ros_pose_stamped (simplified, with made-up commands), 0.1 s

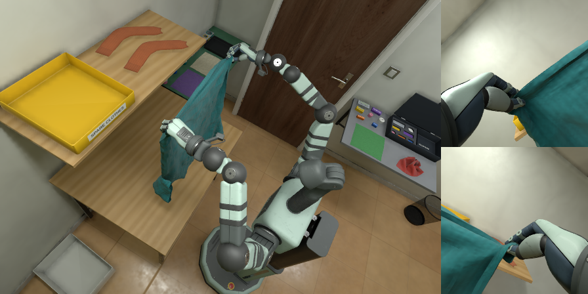R 618 -260 750, 63 39 -67, 75 -9 66, 0, tips 12 33 105, 18 41 105, 4 41 105, -10 39 102. L 559 176 758, 71 -13 -69, -70 -11 -70, 0, tips 12 -31 105, 18 -42 106, 3 -41 106, -11 -38 103. Base. Camera 251 547 1429, 17 -53 -83, -80 -57 20
right_pose: {position: {x: 0.6177, y: -0.2597, z: 0.7504}, orientation: {x: 0.623, y: 0.668, z: 0.393, w: 0.108}}
right_gripper: {position: 0.0000}
right_thumb: {thumb_x: 0.0116, thumb_y: 0.0329, thumb_z: 0.1048}
right_index: {index_x: 0.0183, index_y: 0.0408, index_z: 0.1051}
right_middle: {middle_x: 0.0041, middle_y: 0.0410, middle_z: 0.1049}
right_ring: {ring_x: -0.0102, ring_y: 0.0386, ring_z: 0.1025}
left_pose: {position: {x: 0.5589, y: 0.1764, z: 0.7576}, orientation: {x: -0.668, y: 0.631, z: -0.331, w: 0.215}}
left_gripper: {position: 0.0000}
left_thumb: {thumb_x: 0.0125, thumb_y: -0.0311, thumb_z: 0.1054}
left_index: {index_x: 0.0179, index_y: -0.0423, index_z: 0.1056}
left_middle: {middle_x: 0.0031, middle_y: -0.0414, middle_z: 0.1061}
left_ring: {ring_x: -0.0108, ring_y: -0.0382, ring_z: 0.1025}
base: {forward: 0.0000, left: 0.0000, turn_left: 0.000}

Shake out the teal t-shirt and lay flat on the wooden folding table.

right_pose: {position: {x: 0.6328, y: -0.2578, z: 0.7011}, orientation: {x: 0.624, y: 0.668, z: 0.392, w: 0.106}}
right_thumb: {thumb_x: 0.0181, thumb_y: 0.0689, thumb_z: 0.0837}
right_index: {index_x: 0.0147, index_y: 0.0196, index_z: 0.0930}
right_middle: {middle_x: 0.0043, middle_y: 0.0306, middle_z: 0.0987}
right_ring: {ring_x: -0.0102, ring_y: 0.0385, ring_z: 0.1025}
left_pose: {position: {x: 0.5746, y: 0.1795, z: 0.7098}, orientation: {x: -0.669, y: 0.630, z: -0.330, w: 0.214}}
left_thumb: {thumb_x: 0.0178, thumb_y: -0.0689, thumb_z: 0.0838}
left_index: {index_x: 0.0150, index_y: -0.0188, index_z: 0.0927}
left_middle: {middle_x: 0.0049, middle_y: -0.0290, middle_z: 0.0989}
left_ring: {ring_x: -0.0107, ring_y: -0.0387, ring_z: 0.1024}
